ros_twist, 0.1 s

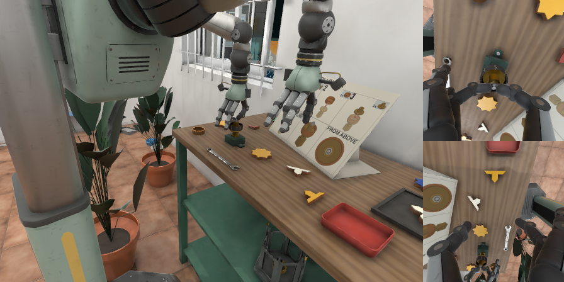R 433 -266 195, 0 0 -100, -100 1 0, 80, tips 0 -50 145, 23 102 129, 0 48 147, -23 102 129. L 518 28 96, 0 0 -100, 100 5 0, 7, tips 0 14 129, 23 -82 143, 0 -11 130, -23 -82 143. Base. Camera -138 -559 401, 61 68 -41, 75 -66 4

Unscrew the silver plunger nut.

right_twist: {linear: {x: 0.000, y: 0.000, z: 0.000}, angular: {x: 0.00, y: 0.00, z: 0.00}}
right_gripper: {position: 0.079}
right_thumb: {thumb_x: 0.000, thumb_y: 0.000, thumb_z: 0.000}
right_index: {index_x: 0.000, index_y: 0.000, index_z: 0.000}
right_middle: {middle_x: 0.000, middle_y: 0.000, middle_z: 0.000}
right_ring: {ring_x: 0.000, ring_y: 0.000, ring_z: 0.000}
left_twist: {linear: {x: 0.000, y: -0.007, z: 0.000}, angular: {x: -0.04, y: 0.00, z: 2.12}}
left_gripper: {position: 0.000}
left_thumb: {thumb_x: 0.000, thumb_y: 0.000, thumb_z: 0.000}
left_index: {index_x: 0.000, index_y: 0.017, index_z: 0.008}
left_middle: {middle_x: 0.000, middle_y: 0.010, middle_z: -0.010}
left_ring: {ring_x: 0.000, ring_y: 0.017, ring_z: -0.002}
cmd_vel: {linear: {x: 0.000, y: 0.000}, angular: {z: 0.00}}
